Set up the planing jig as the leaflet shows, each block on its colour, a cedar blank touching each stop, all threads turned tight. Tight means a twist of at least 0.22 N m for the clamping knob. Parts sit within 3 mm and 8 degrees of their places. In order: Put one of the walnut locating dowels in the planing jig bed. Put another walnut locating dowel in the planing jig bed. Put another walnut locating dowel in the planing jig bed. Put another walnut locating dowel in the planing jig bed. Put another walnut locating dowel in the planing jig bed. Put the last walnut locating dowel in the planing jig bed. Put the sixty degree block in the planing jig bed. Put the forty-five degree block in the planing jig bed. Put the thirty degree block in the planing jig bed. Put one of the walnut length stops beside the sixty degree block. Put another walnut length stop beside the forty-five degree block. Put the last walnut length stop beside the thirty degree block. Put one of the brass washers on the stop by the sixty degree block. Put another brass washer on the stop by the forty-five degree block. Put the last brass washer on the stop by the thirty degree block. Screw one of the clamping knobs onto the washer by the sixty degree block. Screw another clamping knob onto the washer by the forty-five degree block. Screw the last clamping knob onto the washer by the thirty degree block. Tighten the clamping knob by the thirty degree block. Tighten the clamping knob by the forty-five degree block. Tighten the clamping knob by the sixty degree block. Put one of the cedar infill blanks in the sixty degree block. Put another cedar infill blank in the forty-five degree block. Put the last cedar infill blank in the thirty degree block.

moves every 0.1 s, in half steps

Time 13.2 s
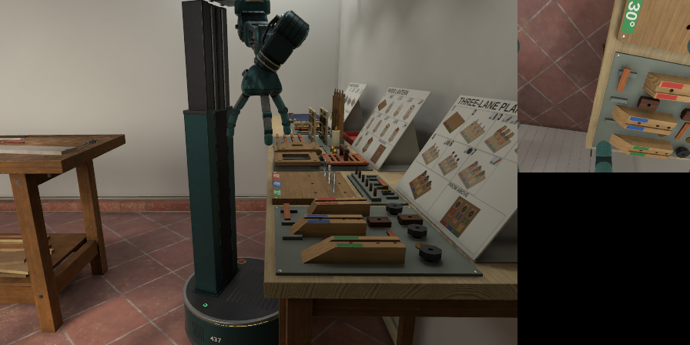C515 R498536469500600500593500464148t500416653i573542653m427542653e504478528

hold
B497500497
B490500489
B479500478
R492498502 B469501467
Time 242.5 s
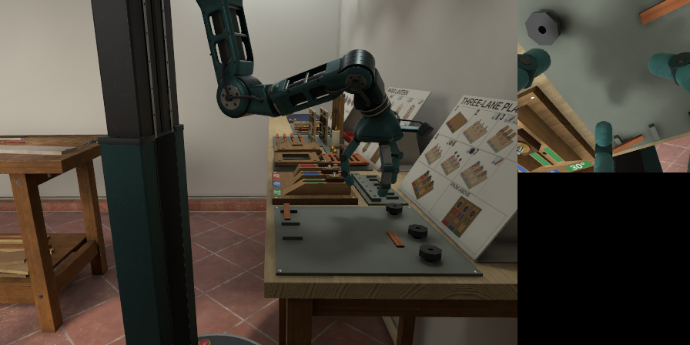C515 R558559436500600501415500447088t500442653i543525653m458524652e486513460

R518512436t500508500i490494500m510494500
R517512437500496500500t500509500i490494500m510494500
R517514437500494500500t500510500i490494500m504498500
R518514436t500512500i496497500m504498500
R518514436497496499500t500512500i496498500m503498500
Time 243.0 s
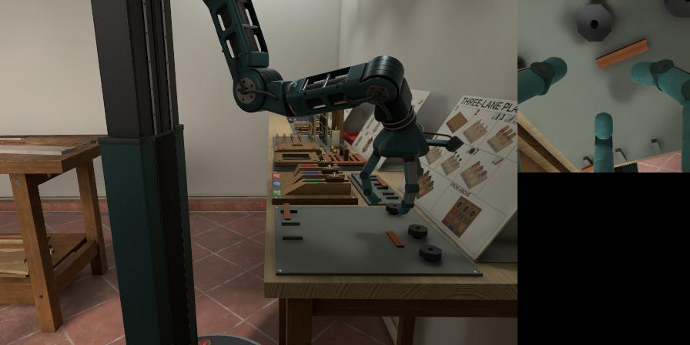C515 R563562418500600501417500444060t500457653i531518653m468518652e496509449

R518514436497494499500i499500500m501500500
R518514436t500504499i491495498m509495498
R518512436500496500500t500502500i499499500m501499500
R516512439500496500500t500504499i496498499m503498499
R513510449500496500500t500512497i488493496m511493496
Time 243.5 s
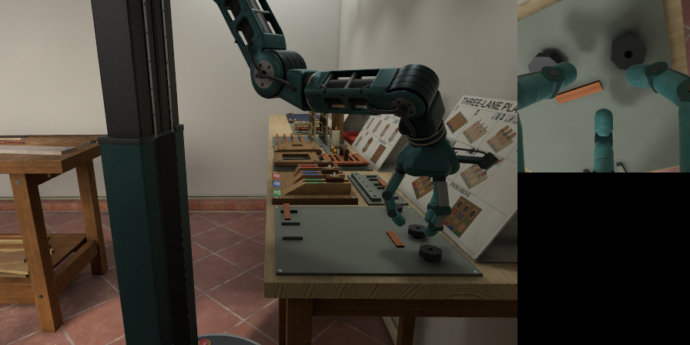C515 R568566401500600501420500440047t500466652i526515652m473515652e506501436

R511508460t500500501i501501500m499500500
R511506469497498499500t500499501i505503501m496502501
R508504477497498499500
R503502488
hold
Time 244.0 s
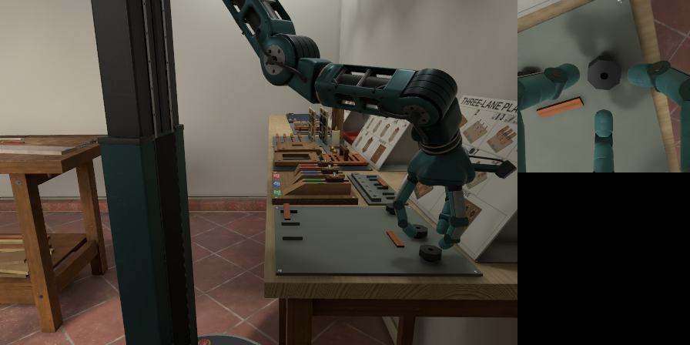C515 R570568394500600500421500439050t500467652i529517652m472516652e511495429

hold
hold
R500514500
R500528500
R500532500
R500530500
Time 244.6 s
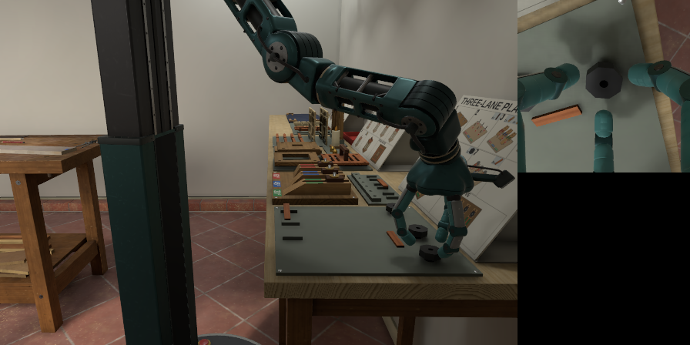C515 R570573394500600500421500439050t500467652i529517652m471517652e512493428

R500524500
R498518501
R500510500
hold
hold
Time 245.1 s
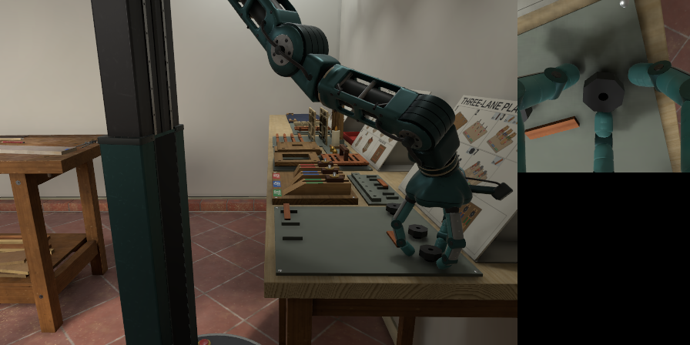C515 R570577394500600500421500439050t500467652i529517652m471517652e514491426

hold
Rt500505500i496498500m503498500
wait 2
Rt500505500i496498500m503498500
Ri496498500
Rt500505500m503498500
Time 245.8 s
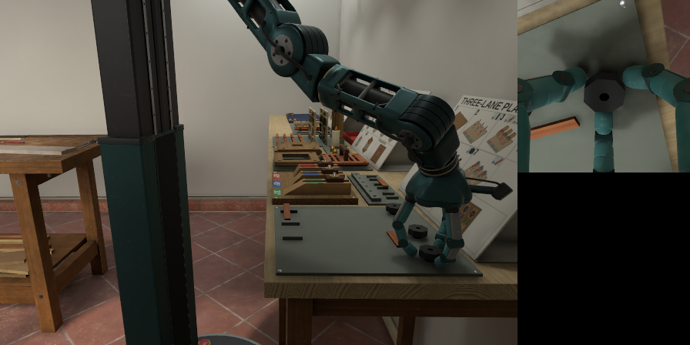C515 R570577394500600500421500439038t500474652i524514652m475514652e514491426

Rt500505500i496498500m503498500
Rt500505500i496498500
Rt500501500i499500500m500500501
Rt500503498i496498498m504498498
Rt500506497i492495496m509495496
Rt500505498i494496497m507496497
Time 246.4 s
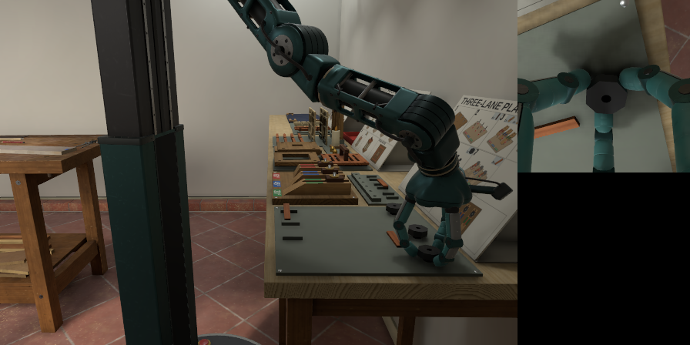C515 R570577394500600500421500439032t500478652i521512652m477513652e514491426

hold
hold
R501488502500498500500t500505498i494497498
R500478506500496500500
R496472526500490500500i493496498
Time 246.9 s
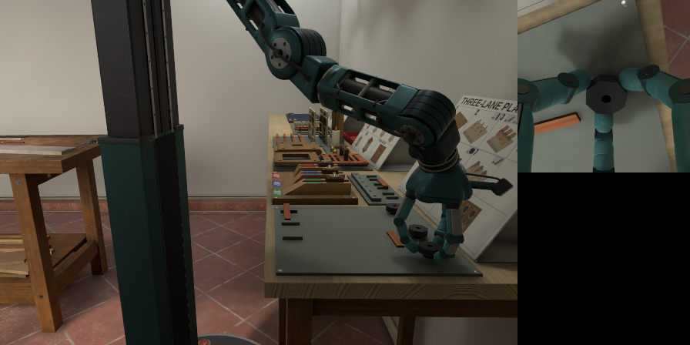C515 R570574394500600500422500438032t500478652i521512652m477513652e513493427

R492470547500484500500i493496497m507496497
R487470571500478500500
R485472587501472502500t500506498i492496497m508495497
R484474596501470502500i492496497
R483476598502470499500
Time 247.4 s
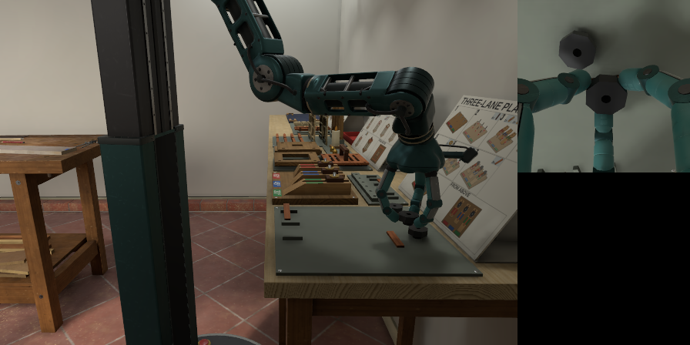C515 R567566414500600499437500422032t500478652i521512652m478513652e504504442

R483480598502468499500
R483482598501468502500
R483484598501470502500
R483484598503470501500
R485484598503470501500
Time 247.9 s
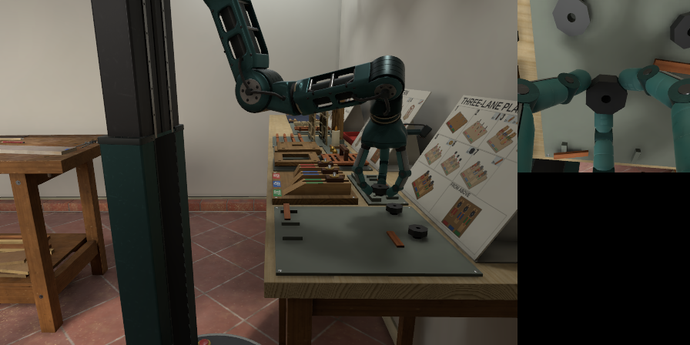C515 R561561441500600500463500407032t500478652i521512652m478513652e496510455

R485486598501470502500
R483486598500470500500
R483488598502470499500
R483488598503470501500
R485488598503470501500
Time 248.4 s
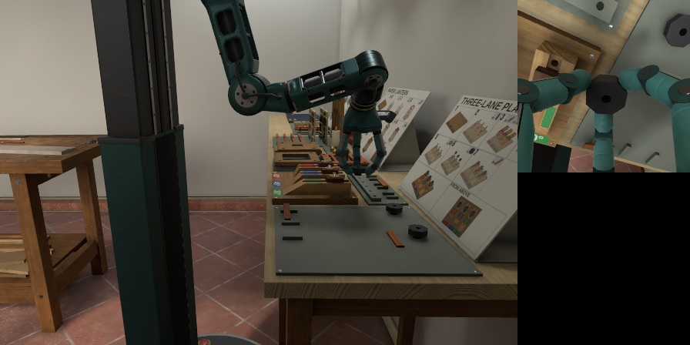C515 R557557469500600499491499400032t500478652i521512652m478513652e491512464

R485490598502470499500
R483492598502470499500
R483492598503470501500
R483494598501470502500
R485496598500470500500
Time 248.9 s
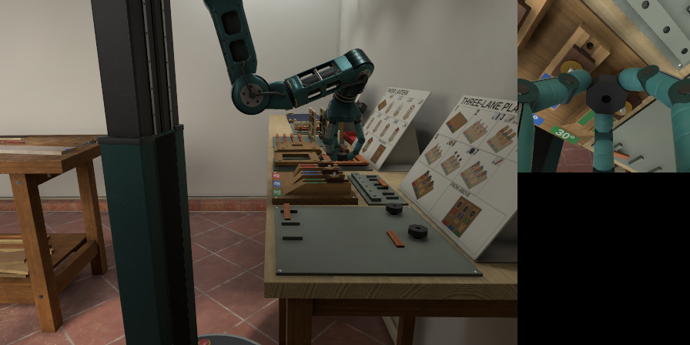C515 R551555496500600499520499402032t500478652i521512652m478513652e491512470

R485498598502470499500
R485502593503472501500
R486506584503474501500t500506497i491496496
R489512561503480501500
R494514537502486499500
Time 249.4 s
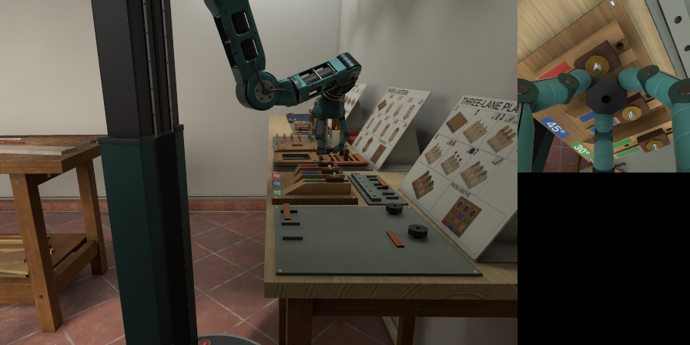C515 R547556519500600499544500410031t500478652i521512652m478513652e496511478

R498510516
Rt500506498i492496497m509495497
R500500500
hold
Ri491496497
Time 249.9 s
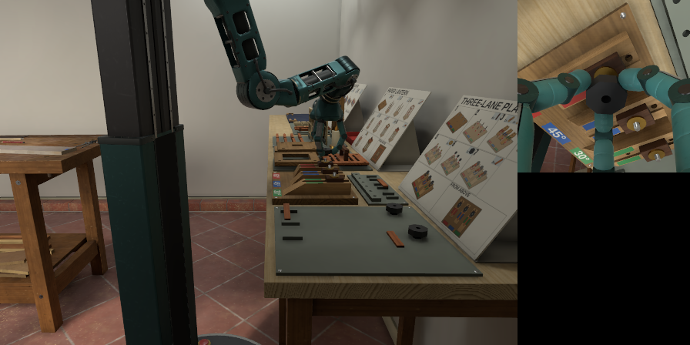C515 R547558521500600500547500411032t500478652i521512652m478513652e496510478

R500504500502500499500i491496497
R499508498i491496497
R499508498501500497500i491496496
R499506498i491496496m509495496
R500506500i491496496
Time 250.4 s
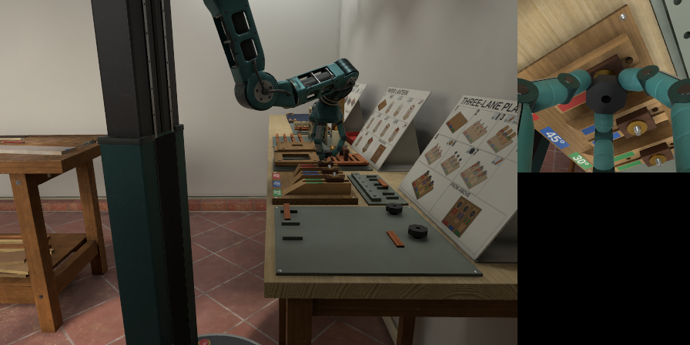C515 R547559521502600501547500412031t500478652i521512652m478513652e495511478

R500506500i491497496
R500506500i491497497
R500506500i491497497
Ri491497497
Ri491497497
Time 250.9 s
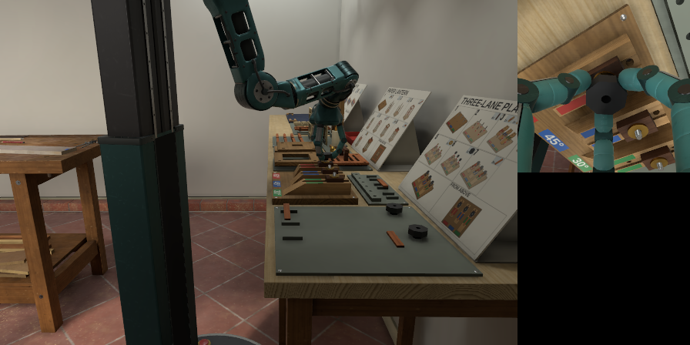C515 R547561521502600501547500411031t500478652i521512652m478513652e495511478

Ri491497497
Ri491497497
R500500500500504500500i491497496
R500500500500526500500i491497496
R501500502500552500500i491497496
R503500501500562500500i491497497
R500500500502564499500i491497497
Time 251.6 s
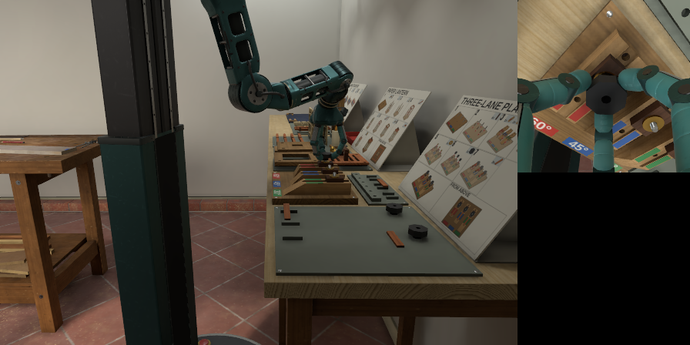C515 R547561521501600500516500401031t500478652i521512652m477513652e490512476

R500500500502564499500i491497497
R502500499500564500500i491497496
R502500499500564500500i491497496
R500500500499564498500i491497496
R500500500499562498500i491497497
